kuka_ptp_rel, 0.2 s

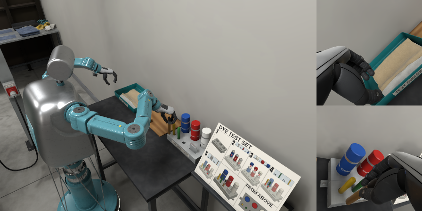R joints 93 67 -81 119 49 -91 92, 518 -362 165, 10 1 -99, 76 -65 7, 7, tips 15 36 124, 21 57 125, 4 61 125. L joints 86 66 -68 138 54 -81 65, 460 230 191, 14 -1 -99, -99 9 -14, 33, tips 15 -23 124, 21 -71 125, 4 -71 125. Torso joints 288. Base. Camera -149 -1219 1038, 47 67 -57, 80 -60 -4

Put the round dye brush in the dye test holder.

R: PTP_REL {A1 -0.21, A2 3.07, A3 0.17, A4 -1.49, A5 -0.12, A6 2.46, A7 -2.27}
R: GRIP(0.0)
L: GRIP(33.1)
